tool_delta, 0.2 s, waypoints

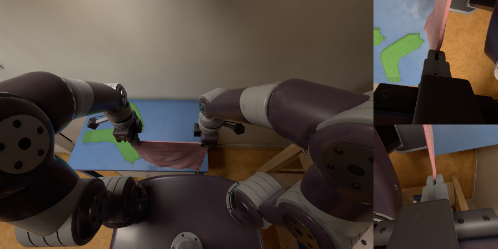R 68 521 245, 0 100 0, 1 0 100, 3. L -191 521 252, 1 100 -8, -1 -8 -100, 5. Base. Head 0 58. Camera 1642, 0 85 53, 100 0 0

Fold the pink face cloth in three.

R499521522500499500502 L499477520506500500501 B500500500
